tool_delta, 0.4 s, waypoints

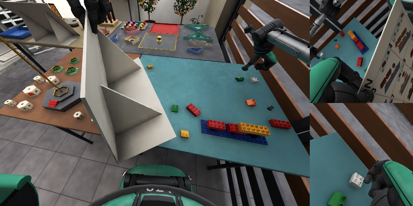R 518 364 467, 0 100 0, 99 0 12, 32, tips 16 14 108, 16 79 109, 6 44 74, -10 40 66, -21 39 60. L -126 75 250, -17 98 5, -94 -17 29, 0, tips 25 -41 124, 23 -54 127, 5 -43 120, -10 -43 56, -22 -42 51. Base. Head 3 44. Camera 1225, -1 82 57, 100 1 0

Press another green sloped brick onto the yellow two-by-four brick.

R511499503499501503501t500499500i500500500m500500500r500500499l500500500 L501500499t483474487i497513495m499509493r500500500l501501501 B500500500
